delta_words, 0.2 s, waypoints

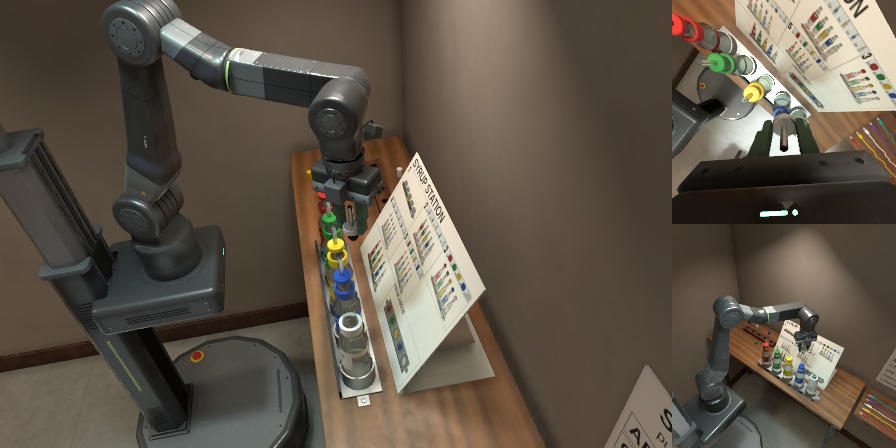R -37 584 683, 0 100 1, 85 0 -53, 32. Base. Camera 892, -7 65 76, 99 11 0

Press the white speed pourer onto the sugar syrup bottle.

R left 8 up 14 near 50 tipaway 0 close 32 B500500500
